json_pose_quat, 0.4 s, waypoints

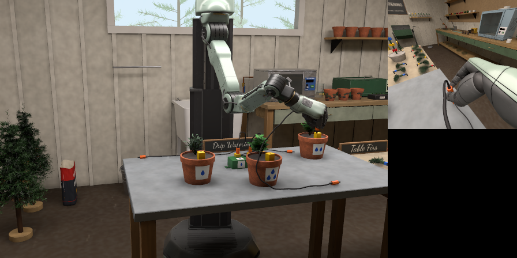R 560 395 249, -46 38 -80, 58 81 5, 4, tips 18 39 149, 22 71 150, 8 54 75, -13 52 67. Base. Camera 1983 -127 543, -98 1 -21, 1 100 0
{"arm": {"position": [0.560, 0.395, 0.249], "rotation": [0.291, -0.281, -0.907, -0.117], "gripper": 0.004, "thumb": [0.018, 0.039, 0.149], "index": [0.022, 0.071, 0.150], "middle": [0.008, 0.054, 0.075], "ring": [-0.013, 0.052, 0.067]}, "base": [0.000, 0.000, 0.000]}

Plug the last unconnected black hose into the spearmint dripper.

{"arm": {"position": [0.578, 0.317, 0.218], "rotation": [0.338, -0.260, -0.898, -0.108], "gripper": 0.000, "thumb": [0.022, 0.053, 0.144], "index": [0.024, 0.058, 0.146], "middle": [0.008, 0.053, 0.076], "ring": [-0.013, 0.051, 0.067]}}
